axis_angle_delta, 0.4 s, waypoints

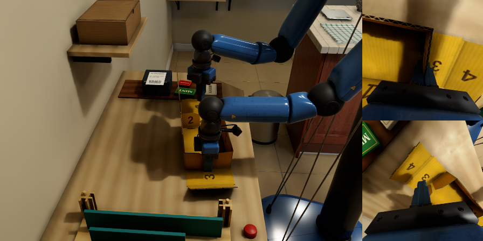R 535 -158 104, -1 3 -100, -76 65 3, 0. L 569 131 15, 0 0 -100, 11 99 0, 6. Base. Camera 771 907 755, -12 -81 -57, -99 15 0

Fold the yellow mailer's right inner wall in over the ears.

right position: 0.3 -2.9 -0.6; rotation: 0.02 0.04 -1.00 17.1; gripper: 0.0
left position: 0.1 0.0 -1.2; rotation: 0.80 0.59 0.08 0.2; gripper: 0.0
base: 0.0 0.0 0.0
